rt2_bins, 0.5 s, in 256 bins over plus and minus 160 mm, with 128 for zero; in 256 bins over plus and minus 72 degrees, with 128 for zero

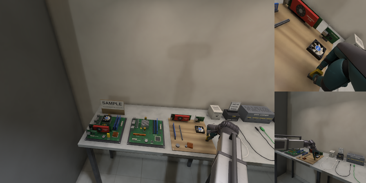R 668 -309 43, 0 0 -100, 100 -9 0, 0, tips 15 36 122, 16 59 122, 6 37 87, -9 32 78, -18 32 70. Base. Camera 44 171 782, 85 1 -52, 2 -100 0

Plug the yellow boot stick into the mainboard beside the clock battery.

0 128 128 128 128 128 128 255 128 129 127 129 124 127 128 128 128 128 128 128 128 128 128 128 128 128
